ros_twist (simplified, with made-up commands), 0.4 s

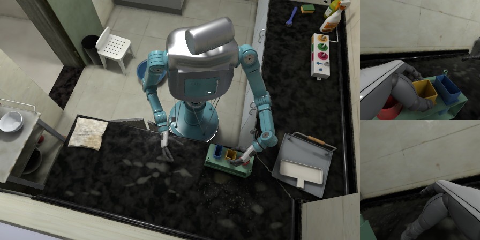R 492 -174 135, 58 66 -47, 81 -55 23, 96, tips 15 -12 123, 21 106 124, 4 106 125. L 539 134 149, -26 -68 -68, -93 37 -1, 51, tips 15 -11 125, 21 -77 126, 4 -77 126. Base. Camera 884 -172 1449, -41 2 -91, 8 100 -1

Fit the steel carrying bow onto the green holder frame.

right_twist: {linear: {x: 0.000, y: 0.000, z: 0.000}, angular: {x: 0.00, y: 0.00, z: 0.00}}
right_gripper: {position: 0.096}
right_thumb: {thumb_x: 0.000, thumb_y: 0.000, thumb_z: 0.000}
right_index: {index_x: 0.000, index_y: 0.000, index_z: 0.000}
right_middle: {middle_x: 0.000, middle_y: 0.000, middle_z: 0.000}
left_twist: {linear: {x: 0.002, y: 0.000, z: 0.102}, angular: {x: 0.00, y: 0.00, z: 0.00}}
left_gripper: {position: 0.065}
left_thumb: {thumb_x: 0.000, thumb_y: 0.011, thumb_z: 0.000}
left_index: {index_x: 0.000, index_y: -0.019, index_z: 0.000}
left_middle: {middle_x: 0.000, middle_y: -0.019, middle_z: 0.000}
cmd_vel: {linear: {x: 0.000, y: 0.000}, angular: {z: 0.000}}
